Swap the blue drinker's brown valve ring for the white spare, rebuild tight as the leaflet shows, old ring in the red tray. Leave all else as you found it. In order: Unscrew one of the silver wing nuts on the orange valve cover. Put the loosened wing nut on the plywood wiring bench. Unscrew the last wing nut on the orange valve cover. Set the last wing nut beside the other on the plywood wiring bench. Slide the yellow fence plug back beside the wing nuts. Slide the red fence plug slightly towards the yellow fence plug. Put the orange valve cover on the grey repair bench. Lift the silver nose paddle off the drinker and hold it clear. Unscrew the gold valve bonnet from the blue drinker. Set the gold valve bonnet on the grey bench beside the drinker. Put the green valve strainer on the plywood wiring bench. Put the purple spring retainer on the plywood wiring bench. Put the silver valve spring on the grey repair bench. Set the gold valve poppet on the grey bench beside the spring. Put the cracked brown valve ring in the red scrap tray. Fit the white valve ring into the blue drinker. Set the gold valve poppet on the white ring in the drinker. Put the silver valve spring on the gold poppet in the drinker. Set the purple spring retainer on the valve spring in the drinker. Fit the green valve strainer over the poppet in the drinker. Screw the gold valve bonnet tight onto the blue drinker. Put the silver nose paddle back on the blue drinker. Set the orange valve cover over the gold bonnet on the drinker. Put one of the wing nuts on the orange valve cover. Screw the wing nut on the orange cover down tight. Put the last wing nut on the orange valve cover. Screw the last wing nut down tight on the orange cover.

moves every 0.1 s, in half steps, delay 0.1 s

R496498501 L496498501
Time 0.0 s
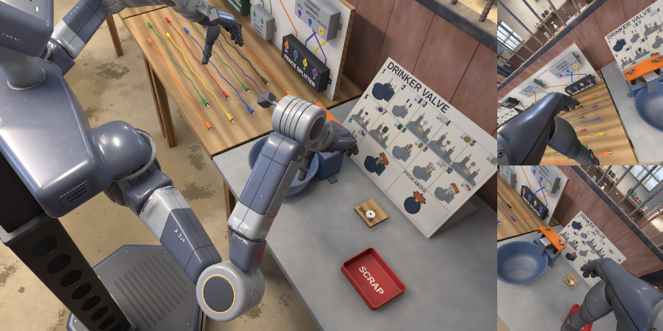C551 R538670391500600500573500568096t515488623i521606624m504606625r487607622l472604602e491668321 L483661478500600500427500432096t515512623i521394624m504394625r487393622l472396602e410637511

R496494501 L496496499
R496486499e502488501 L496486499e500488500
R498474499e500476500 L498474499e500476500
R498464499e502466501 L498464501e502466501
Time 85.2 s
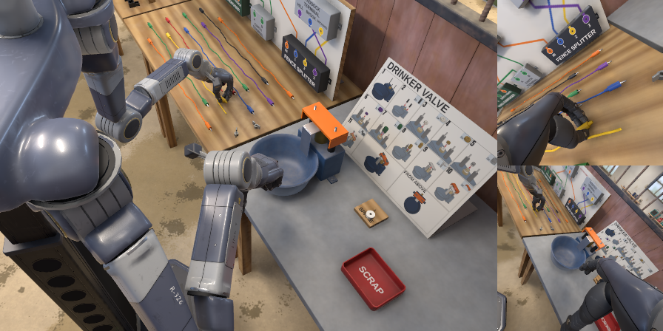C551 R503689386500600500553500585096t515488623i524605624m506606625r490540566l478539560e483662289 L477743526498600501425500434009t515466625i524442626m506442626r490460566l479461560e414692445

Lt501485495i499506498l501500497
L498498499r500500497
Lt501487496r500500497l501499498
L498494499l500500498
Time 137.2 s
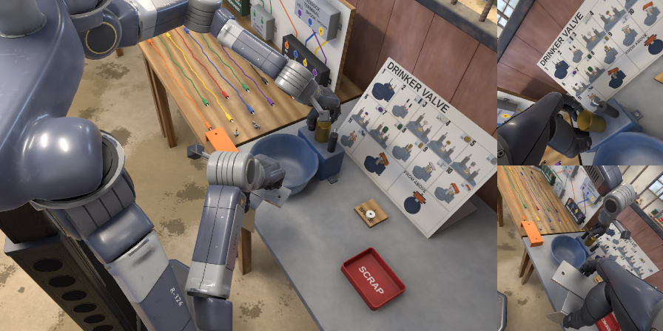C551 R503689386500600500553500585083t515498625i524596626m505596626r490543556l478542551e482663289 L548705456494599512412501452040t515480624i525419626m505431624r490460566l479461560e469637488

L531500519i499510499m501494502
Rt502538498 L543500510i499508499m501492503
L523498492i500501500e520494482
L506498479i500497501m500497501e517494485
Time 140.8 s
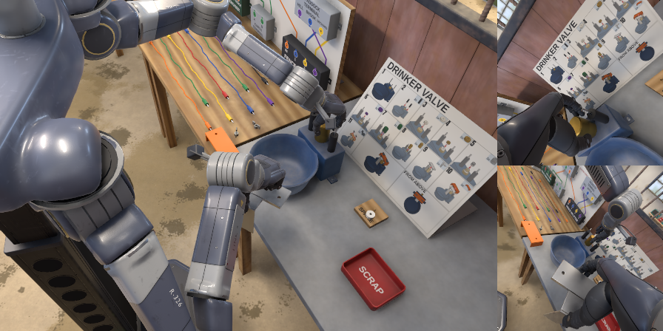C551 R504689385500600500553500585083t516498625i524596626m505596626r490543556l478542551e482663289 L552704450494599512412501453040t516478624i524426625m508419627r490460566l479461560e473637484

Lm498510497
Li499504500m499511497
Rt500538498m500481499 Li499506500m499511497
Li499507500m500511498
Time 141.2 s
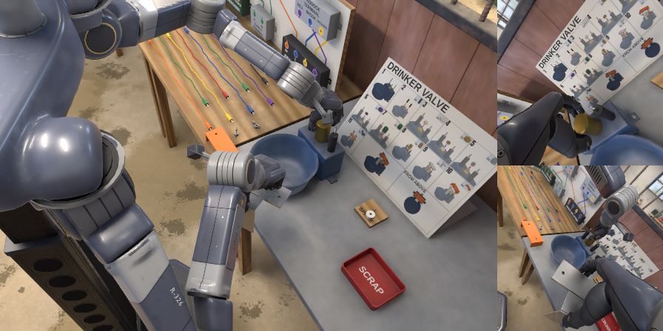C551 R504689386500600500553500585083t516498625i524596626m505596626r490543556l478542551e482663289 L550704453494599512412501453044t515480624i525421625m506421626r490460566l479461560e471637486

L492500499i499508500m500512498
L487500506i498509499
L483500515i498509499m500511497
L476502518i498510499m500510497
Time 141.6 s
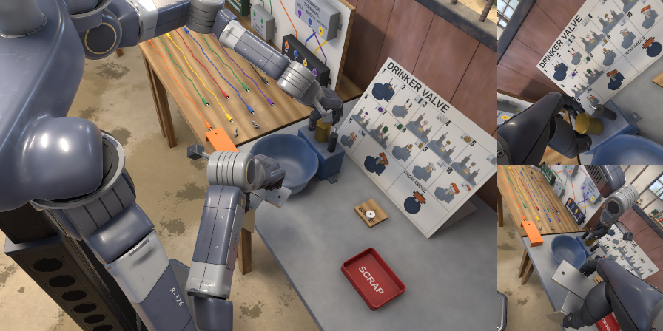C551 R504689386500600500553500585083t515498625i524596626m506596626r490543556l478542551e482663289 L550704454494599513412501452042t515480624i525421626m506425626r490460566l479461560e471637486

L476502518i499511499
L506502517i499512498m501499500
L543498517i500507499m501493502e520496482
L540498503i500502499m501492502e523492479
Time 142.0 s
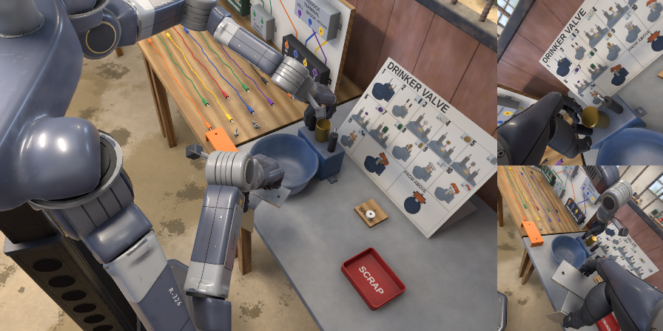C551 R503689386500600500553500585083t515498625i524596626m506596626r490543556l478542551e482663289 L548704459494599512412500452033t515480624i523430625m506434623r490460566l479461560e468637489

L514500486i501495501m500494502e517496485
L502498477i501493501
L502496477
L506496479t504498500
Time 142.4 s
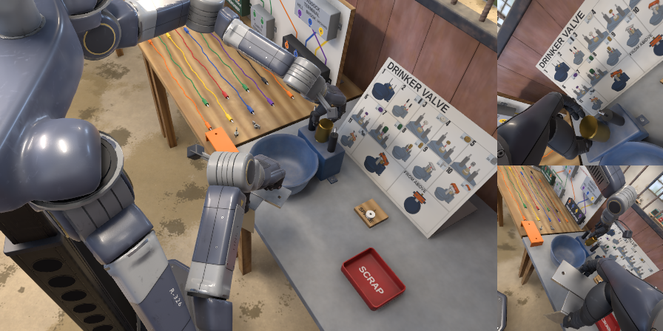C551 R503689385500600500553500585083t515498625i524596626m506596626r490543556l478542551e482664289 L553705457493599512412500452040t512482624i524429625m506426625r490460566l479461560e472636486

L509500482
L517500485t503497500
L517498485t503497500
L490498477t502496500
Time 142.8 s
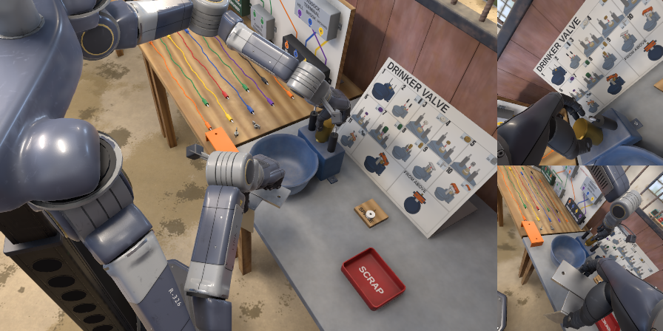C551 R503689385500600500553500585083t515498625i524596626m506596626r490543556l478542551e482663289 L556704453493599512412500453042t515483624i524426625m506426626r490460566l479461560e475637482

L459498467
L461498485t499499500e491498512
L480498514t498501500
L486498525
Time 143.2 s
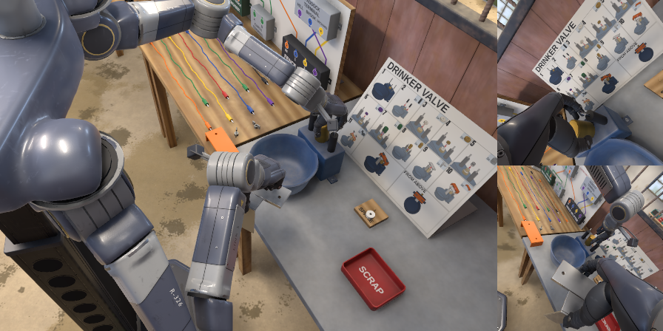C551 R503689385500600500553500585083t515498625i524596626m506596626r490543556l478542551e482663289 L552704448494599512412500453039t517479624i524426625m506425626r490460566l479461560e474637482

L484500526
L484502526m499504499
L484500526
Rt502537498i498479501 L480500524m500504499
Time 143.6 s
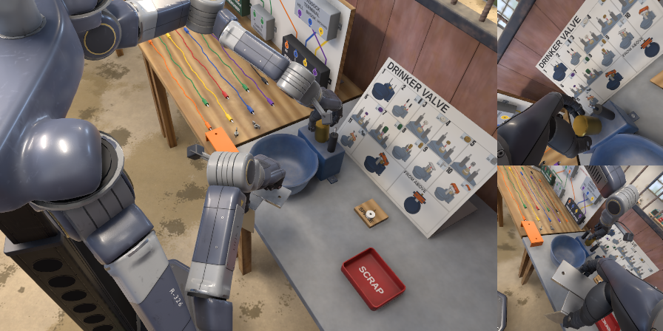C551 R504689385500600500553500585083t515498625i524596626m506596626r490543556l478542551e482663289 L550704453494599512412500453041t515480624i524424626m506424626r490460566l479461560e471637486

L479500520m500501500
L510498519i499505499m500499500e499494502
L545498517e522490481
L540498503
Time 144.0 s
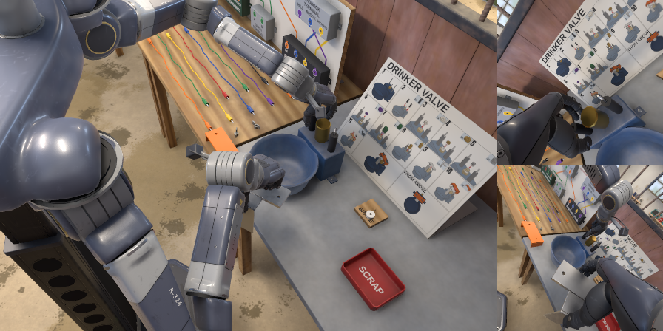C551 R503689386500600500553500585083t515498625i523596626m506596626r490543556l478542551e482663289 L548704458494599512412500453039t515480624i524425625m506427625r490460566l479461560e468637489

L515498484i500499500
L502496477
L500498478t503498500
L494500483
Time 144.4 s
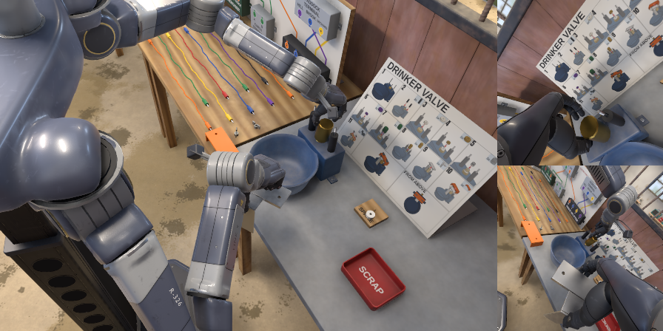C551 R503689385500600500553500585083t515498625i523596626m506596626r490543556l478542551e482663289 L553704457493599512412500452041t512483624i524426625m506426625r490460566l479461560e472636486

L488502487499502497500t504497500
L487504495494526498500t502497500
L491504501486552497500e454498546
L494504504482566497500e449496549
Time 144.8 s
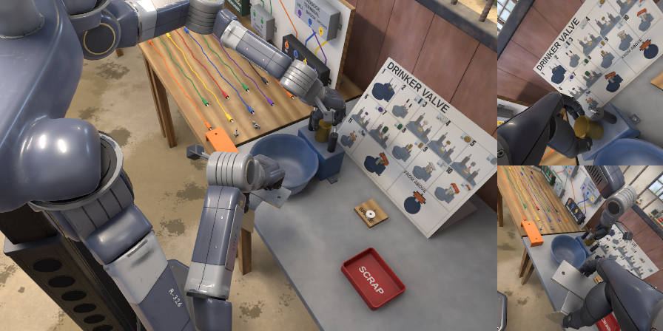C551 R504689385500600500553500585083t515498625i523596626m506596626r490543556l478542551e482663289 L552705454495599511408500460040t516481624i524426625m506426625r490460566l479461560e470637487

L499502504482566497500
L501500503489544496500t499500500
L501498503495516496500
hold
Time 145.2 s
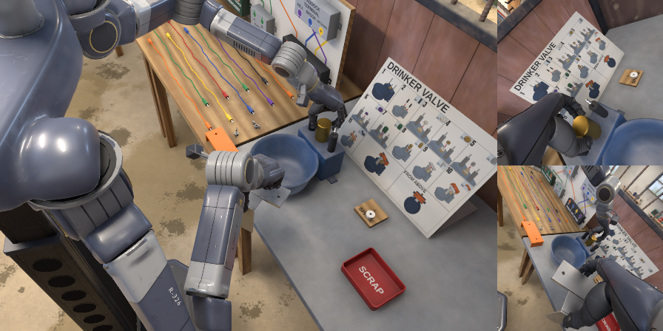C551 R503689386500600500553500585083t515498625i523596626m506596626r490543556l478542551e482663289 L552706454500600501400500502040t517481625i524426625m506426625r490460566l479461560e461637495

L498498499t498499499
Li500502500m500503500
Lt499499500i500503501m500505500
Lt500500501i500504500
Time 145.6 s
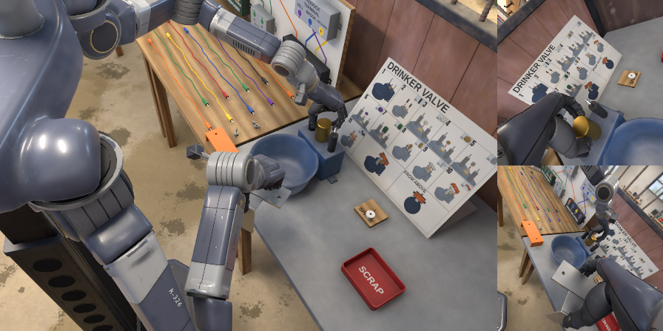C551 R503689385500600500553500585083t515498625i523596626m506596626r490543556l478542551e482663289 L552706454501600500400501503040t515481624i524426625m506426625r490460566l479461560e460637496

Li500504500m500505500
Li500505500m500499500
Lt500499499m500499500
Lt500493499i500501500m500502499
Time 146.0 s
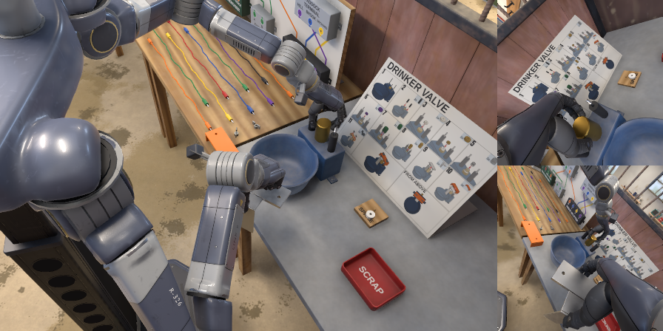C551 R503689385500600500553500585083t515498625i523596626m506596626r490543556l478542551e482663289 L552706454501600500400501503038t515483625i524430625m506430626r490460566l479461560e460637496

Lt501485497i499504498m500507498r500500498l500500498
Lr500500497
L498486499t501485497i499506498m500507498l501500497
L498474499t501485497i499507499r500500497l501500497
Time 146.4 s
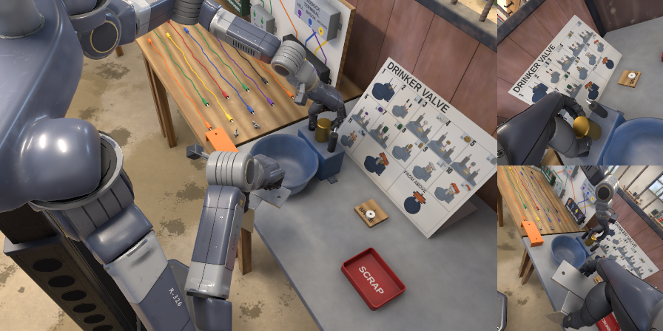C551 R503689385500600500553500585083t515498625i523596626m506596626r490543556l478542551e482663289 L552706454501600500400501503035t515480624i524430625m506430625r490460564l479461558e460637496

L498466499t501484497i499508499m500508498r500500497e503480503
Rt501538498i499479501 L498464499t501483496i499508498m500509497l500500498e506478502
L497464497t501481496i499509498m500510497r500500497l500500498e503478503
L496464499t501479495i499510497l500500498
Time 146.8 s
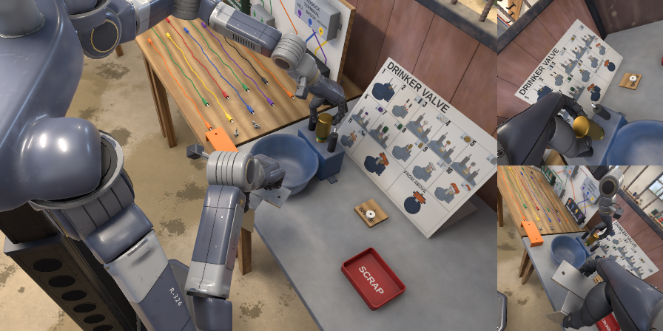C551 R503689386500600500553500585083t515498625i523596626m506596626r490543556l478542551e482663289 L552700454501600500400501503035t515480624i524430625m506430625r490460561l479461555e460633497

L498466499r500499497l500499498
L498462499l500499498
L498450499r500499498l500499498
L498436499e503468503
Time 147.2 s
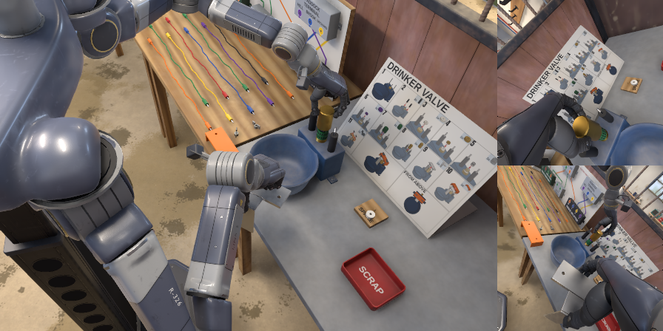C551 R503689386500600500553500585083t515498625i523596626m506596626r490543556l478542551e482663289 L552693454501600500400501503034t515480624i524431625m506430625r490459558l479460553e460629497

L498418499e506456502
L497406503m500510497r499499499l500499499e500452504
L493420529500504500500e484462513
L489448562499508502500e471484519
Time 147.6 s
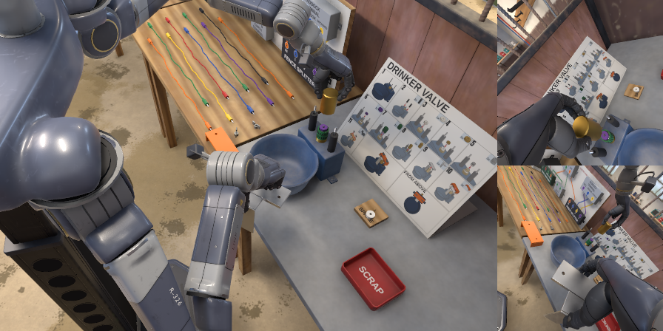C551 R503689385500600500553500585083t515498625i523596626m506596626r490543556l478542551e482663289 L552676455501600500400501503034t515480624i524431625m506430625r490459557l478459552e459621499

L485478589499512502500t502480495r500498499e458504525
L483502599498514499500e452520524
L486532591498512499500e464538516
L488558575500512500500e476544508
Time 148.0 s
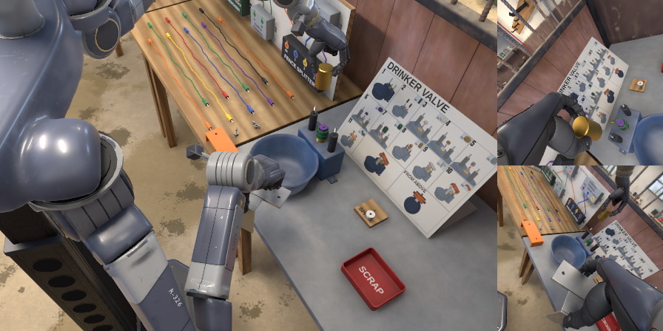C551 R503689385500600500553500585083t515498625i523596626m506596626r490543556l478542551e482663289 L550670472500600500401500511034t515480624i524431625m506430625r490457556l478459551e450620504

L489580549
L492590531
L495598513
L496600505e504552484
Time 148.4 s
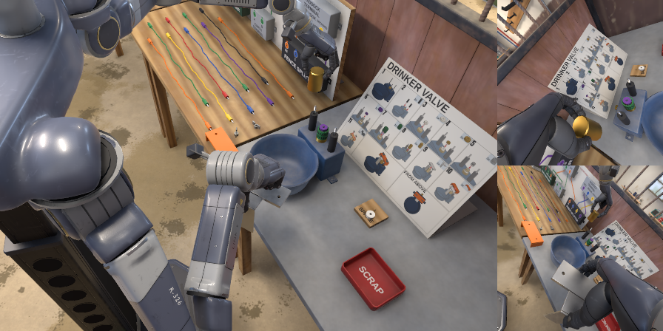C551 R503689386500600500553500585083t515498625i523596626m506596626r490543556l478542551e482663289 L548687485500600499401500516034t515480624i524431625m506430625r490457556l478459551e446632505

L496602499503502499500e507548481
L499600497e509550478
L499596497e512552475
L496592499e513548473
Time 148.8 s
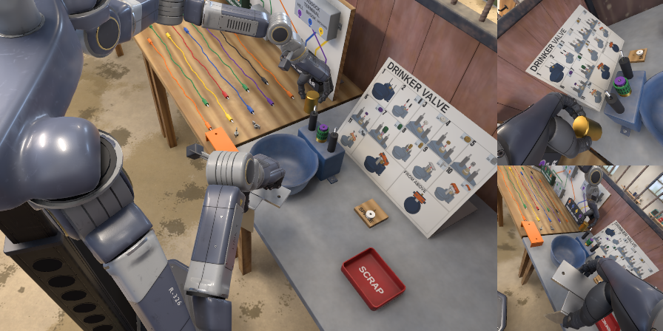C551 R503689386500600500553500585083t515498625i523596626m506596626r490543556l478542551e482663289 L548710485500600500401500517034t515480624i524431625m506430625r490457556l478459551e446643501

L496576499t503480496m500511496e510540474
L496558499e511532476
L499538497e511522483
L499524497e510514487
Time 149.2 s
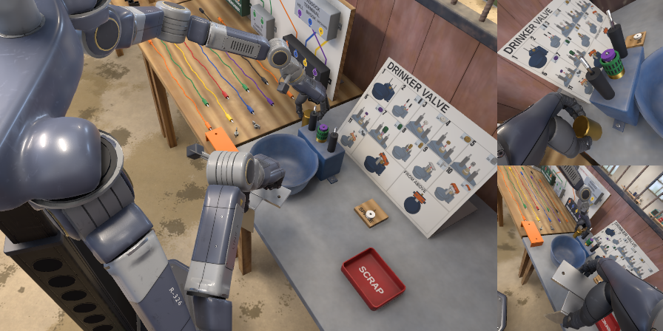C551 R503689386500600500553500585083t515498625i523596626m506596626r490543556l478542551e482663289 L548728485500600500401500517034t516480624i524431625m507430625r490457556l478459551e448652495

L497516497e508510490
L496514499
L498508499
Rt500538498i500479501m500481498
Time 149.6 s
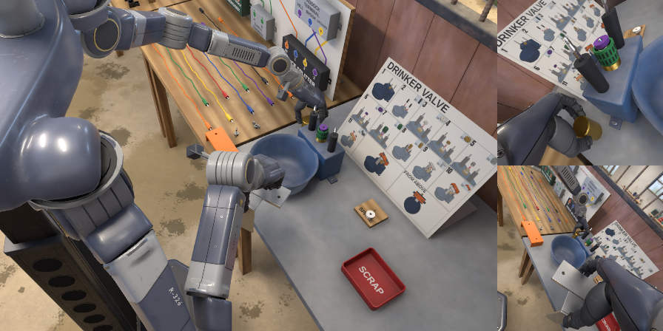C551 R503689386500600500553500585083t515498625i523596626m506596626r490543556l478542551e482663289 L548733485500600500401500517034t516480624i524431625m507431625r490457556l478459551e449655493

Lt500479495
hold
L496500499t500483496i499508498m499508497
L496498499t500494499i499503499m500503499
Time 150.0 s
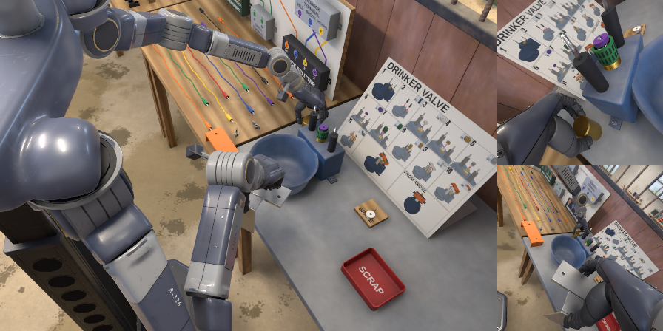C551 R503689385500600500553500585083t514498625i524596626m506596626r490543556l478542551e482663289 L548734485500600500401500517034t516480624i524431625m507431625r490457556l478459551e449655493

Lt501501500i500499500m500499500
L498496499t501502500i500498500m501498500
L498494499t501503500i500497500m500497500
Rt503538498i498480501 L498482499t500504500i500496500m500496500
L498468499t499505500i500494500m500494500r500501502l501502502
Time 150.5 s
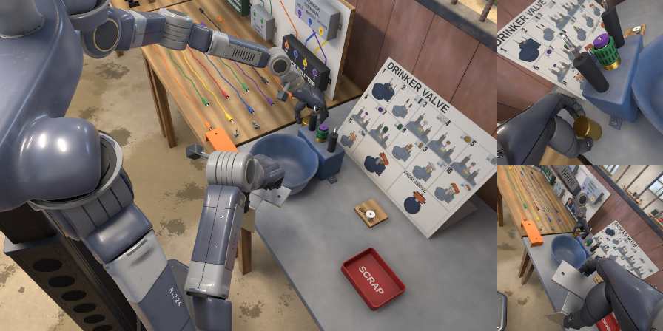C551 R503689386500600500553500585083t514498625i524596626m506596626r490543556l478542551e482663289 L548733485500600500401500517039t517483624i524428625m507428625r490457556l478459551e449655493

L496448499t499502500m500495500r500502506l501502505
L496432499t499500500r500502504l500501504e495464524
L500414496t499499500r500501507l500501503e496452526
L498402493t499499500r500501505l500500502e499450525
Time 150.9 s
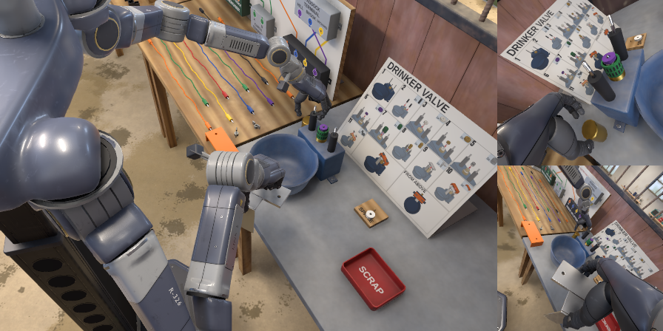C551 R503689386500600500553500585083t515498625i524596626m506596626r490543556l478542551e482663289 L548723485501600500401501517048t516486624i524423625m507422625r490459560l479460555e447650497

L501396481r500501505e500448522
L502400467r500500502l501500502e507448516
L505418442500498500500r500500501e519454505
L508440419500494500500l500500502e529464496
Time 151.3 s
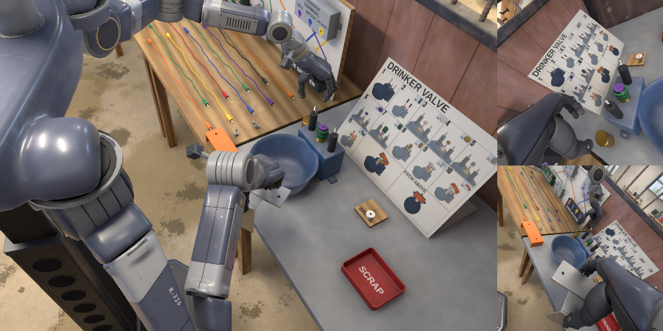C551 R503689386500600500553500585083t515498625i524596626m506596626r490543556l478542551e482663289 L548701481501600500401501517048t515485624i524422625m507422625r490460566l478461557e447638502

L510466403499494502500l500500502e542474486
L511486399499494502500e547488478
L509520416e540506475
L506550440499498497500
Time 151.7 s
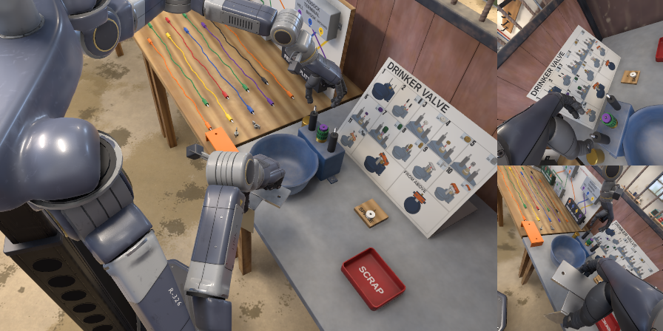C551 R503689385500600500553500585083t515498625i524596626m506596626r490543556l478542551e482663289 L551693462500600500401500513048t515485624i524422625m507422625r490460566l479461559e455632500

L502562468
L497558490
L496544500500500500500
L496530500
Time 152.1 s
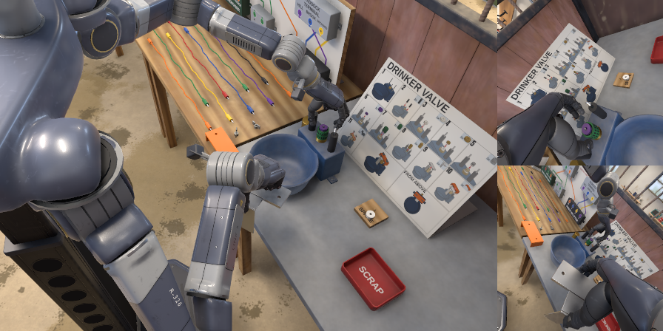C551 R503689385500600500553500585083t515498625i524596626m506596626r490543556l478542551e482663289 L552705454501600500401501512048t515485624i524422625m507422625r490460566l479461559e458639496

L498520499
L498516499e506502496
Le505498498
hold
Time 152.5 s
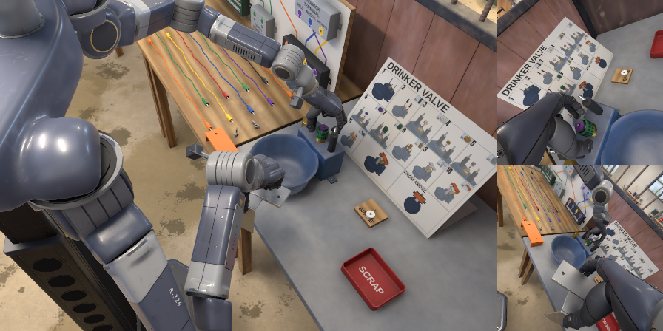C551 R503689385500600500553500585083t515498625i524596626m506596626r490543556l478542551e482663289 L552711454500600500401500512048t515485624i524422625m507422625r490460566l479461559e459642495

L498498499
hold
Lt500496500i500503500m500503500
Lt500495500i500504500m500505500
Lt500495500i500504500
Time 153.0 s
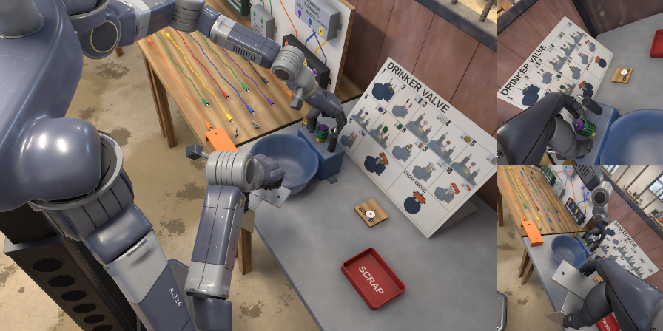C551 R503689385500600500553500585083t515498625i524596626m506596626r490543556l478542551e482663289 L552711454500600500401500512045t515483625i524424625m507423625r490460566l479461559e459641495

Lt500495500i500504500m500505500
Lt500496500i500504500m500505500
Lt500496500i500504500m500505500
Lt500496500i500504500m500505500
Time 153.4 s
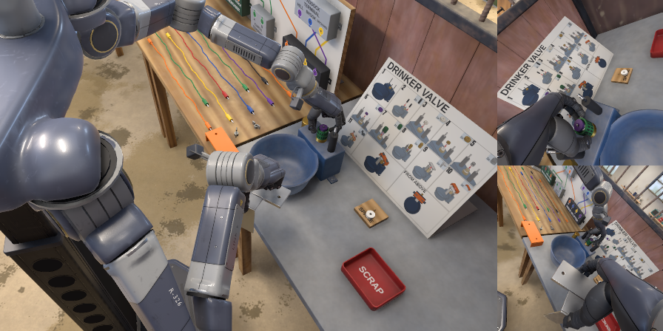C551 R503689385500600500553500585083t515498625i524596626m506596626r490543556l478542551e482663289 L552711454500600500401500512032t516477625i524429625m507431625r490460566l479461559e459641495

Lt499495500i500504500m500505500
Lt499495500i500504500m500505500
Lt499500500i500504501m499500500
Li500504500
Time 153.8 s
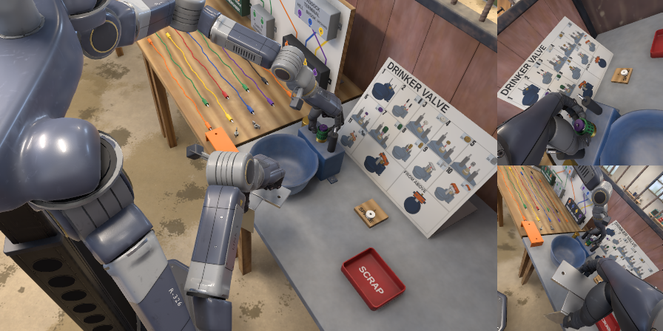C551 R503689385500600500553500585083t515498625i524596626m506596626r490543556l478542551e482663289 L552711454500600500401500512026t515475625i524434625m507433626r490460566l479461559e459641495

Li500505500m500499499
Lt500496499i499502499m500501499
Lt501491498i499502499m500503499r500500499
Lt501490498i499503499m500504499r500500497l500500497
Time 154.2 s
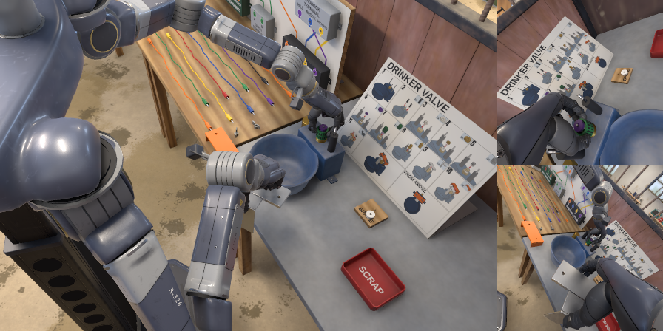C551 R503689385500600500553500585083t515498625i524596626m506596626r490543556l478542551e482663289 L552711454500600500401500512026t514476625i524436625m506433625r490460566l479461559e459641495

L498486499l501500497
L498472499t501491498i499505499m500504499r500500497
L498466499r500500497l501499498
L496466499l500500498
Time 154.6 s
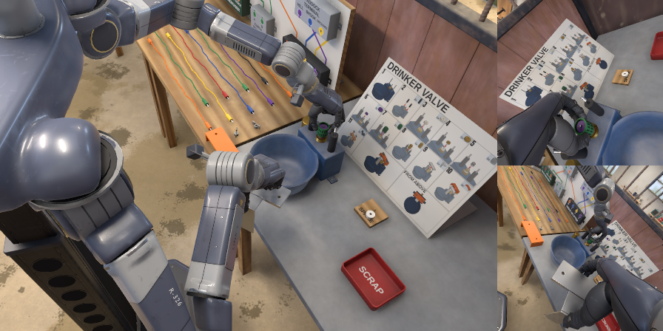C551 R503689385500600500553500585083t515498625i524596626m506596626r490543556l478542551e482663289 L552707454500600500401500512025t515474624i524435625m506433625r490460563l479461557e459640495

L496468500m500505499r500500497l500500498
L498466499r500500497l500500498
L498458499e505476504
L497452503r500499498l500499498e504470506
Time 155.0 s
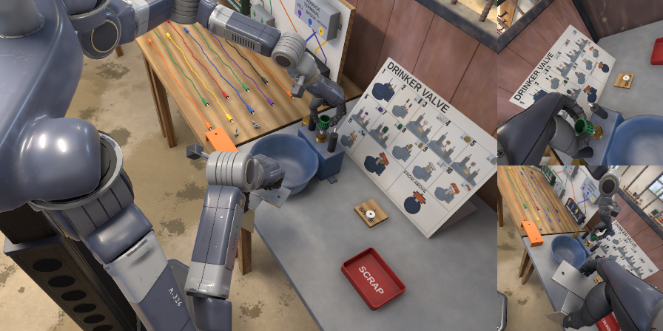C551 R503689385500600500553500585083t515498625i524596626m506596626r490543556l478542551e482663289 L552700454500600500401500512024t515474624i524435625m506434625r490460559l479460554e458637497

L495448524500496500500
Rt503538498 L491450550500490500500
L485470578500486500500r499499499l500499499
L483490599500482500500e461494523
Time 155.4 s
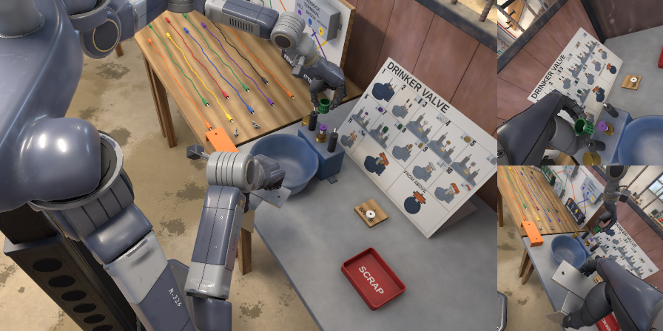C551 R503689385500600500553500585083t516498625i524596626m506596626r490543556l478542551e482663289 L551690462501600500400501507024t515474624i524435625m506434625r490459558l479460552e456631500

L482502607499480502500e460496521
L482504607500480500500r500499499e461502517
L482504607500480500500e464502514
L482506607500480500500e468506511
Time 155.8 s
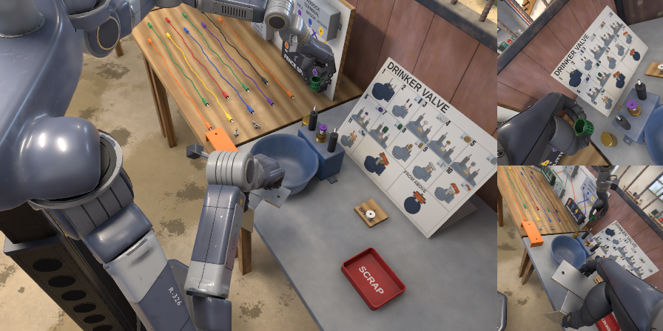C551 R503689386500600500553500585083t516498625i524596626m506596626r490543556l478542551e482663289 L547690485500600500400500492024t515474624i524435625m506434625r490458557l478459552e446631504

L482518602502480501500e474510507
L482534596502478501500e484516502
L486556580500482500500e493528495
L488578564500490500500e500540489
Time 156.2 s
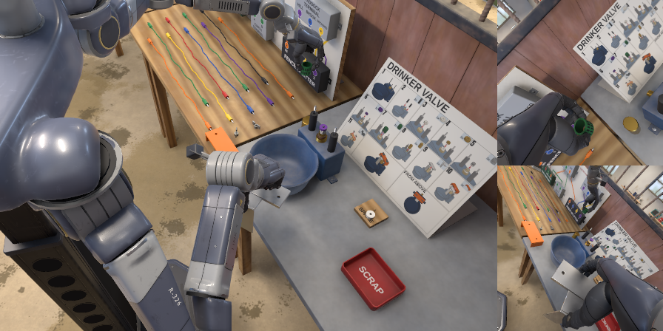C551 R503689386500600500553500585083t516498625i524596626m506596626r490543556l478542551e482664289 L544696507500600500403500476024t515474624i524435625m506434625r490458556l478459552e440633506

Rt500538498 L493594540t501490498m500505498e509548482
L496600520t501489498i499506499m500506498e518552477
L498602506503500499500t501488497i499506498m500507497r500499499e522554472
L496600499e521550469
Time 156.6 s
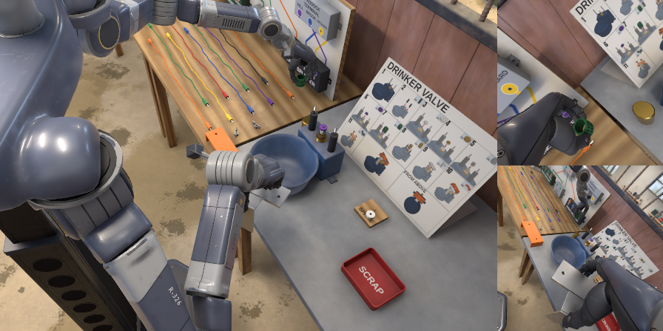C551 R503689386500600500553500585083t516498625i524596626m506596626r490543556l478542551e482663289 L542717516500600499404499474024t515474624i524436626m506434625r490458556l478459552e442643503

L497586497
L498568499m500506498
L498548499t501489498i500505499m500505498l500499499
L499530497t500491498i500504499m500504498
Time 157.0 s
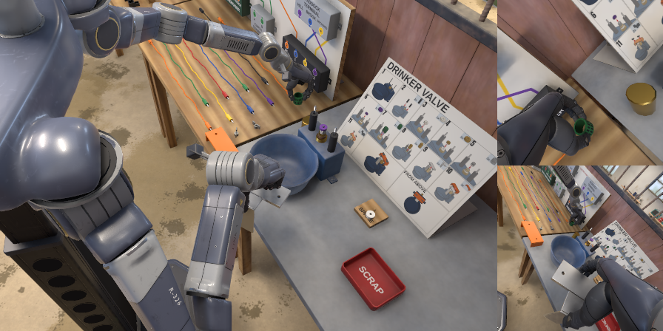C551 R503689386500600500553500585083t516498625i524596626m506596626r490543556l478542551e482663289 L542735516500600500404500474024t515474624i524436625m506434625r490457556l478459551e446653496

L499518497
L496514499l501500500
L496508499t501491498r500500501
L499502497
